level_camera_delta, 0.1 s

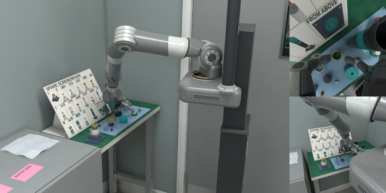R -193 854 2099, -9 94 33, 92 -5 39, 38, tips 0 -32 158, 30 125 157, 0 29 160, -30 124 157. Base. Camera 899, 0 34 94, 100 0 0

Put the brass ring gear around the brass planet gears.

R500507500500500500499t500500500i500500500m500500500r500500500 B500500500
